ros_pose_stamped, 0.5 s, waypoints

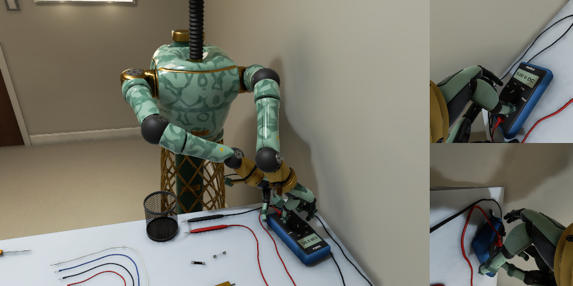R 430 168 34, 69 16 -71, -22 97 0, 81, tips 12 -19 99, 18 97 99, 4 98 101. L 479 180 59, 0 0 -100, -4 -100 0, 31, tips 13 -9 104, 13 -69 105, 6 -37 62. Camera 968 -173 588, -84 22 -49, 24 97 3
right_pose: {position: {x: 0.4295, y: 0.1679, z: 0.0340}, orientation: {x: -0.104, y: 0.918, z: 0.043, w: 0.380}}
right_gripper: {position: 0.0806}
right_thumb: {thumb_x: 0.0124, thumb_y: -0.0190, thumb_z: 0.0987}
right_index: {index_x: 0.0178, index_y: 0.0973, index_z: 0.0991}
right_middle: {middle_x: 0.0035, middle_y: 0.0979, middle_z: 0.1008}
left_pose: {position: {x: 0.4787, y: 0.1795, z: 0.0589}, orientation: {x: 1.000, y: -0.020, z: 0.000, w: 0.002}}
left_gripper: {position: 0.0312}
left_thumb: {thumb_x: 0.0125, thumb_y: -0.0092, thumb_z: 0.1044}
left_index: {index_x: 0.0127, index_y: -0.0693, index_z: 0.1051}
left_middle: {middle_x: 0.0055, middle_y: -0.0366, middle_z: 0.0621}

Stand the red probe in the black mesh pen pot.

right_pose: {position: {x: 0.3755, y: 0.1552, z: 0.1013}, orientation: {x: -0.104, y: 0.918, z: 0.043, w: 0.380}}
right_thumb: {thumb_x: 0.0132, thumb_y: -0.0196, thumb_z: 0.0984}
right_index: {index_x: 0.0179, index_y: 0.0975, index_z: 0.0988}
right_middle: {middle_x: 0.0036, middle_y: 0.0981, middle_z: 0.1007}
left_pose: {position: {x: 0.4790, y: 0.1802, z: 0.1340}, orientation: {x: 1.000, y: -0.019, z: 0.000, w: 0.002}}
left_gripper: {position: 0.0315}
left_thumb: {thumb_x: 0.0128, thumb_y: -0.0096, thumb_z: 0.1044}
left_index: {index_x: 0.0128, index_y: -0.0690, index_z: 0.1051}
left_middle: {middle_x: 0.0055, middle_y: -0.0366, middle_z: 0.0622}
